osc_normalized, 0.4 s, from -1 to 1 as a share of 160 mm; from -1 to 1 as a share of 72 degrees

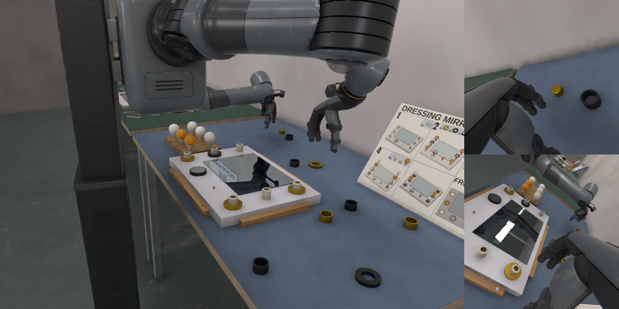R 439 -122 211, -1 -1 -100, -5 100 -1, 68, tips 17 4 124, 27 89 125, 6 89 124, -13 41 67. L 564 504 79, 2 1 -100, -60 -80 -2, 64, tips 17 -6 124, 27 -87 125, 6 -87 125, -13 -40 67. Base. Camera -57 -872 507, 29 89 -36, 95 -31 1

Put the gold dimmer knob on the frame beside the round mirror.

[0.000, 0.001, 0.003, 0.002, -0.002, -0.001, -0.42, 0.000, 0.000, 0.000, 0.000, 0.000, 0.000, 0.000, 0.000, 0.000, 0.000, 0.000, 0.000, 0.473, 0.303, -0.069, 0.007, -0.002, -0.016, -0.34, 0.000, 0.000, 0.000, 0.000, 0.000, 0.000, 0.000, 0.000, 0.000, 0.000, 0.000, 0.000, 0.000, 0.000, 0.000]
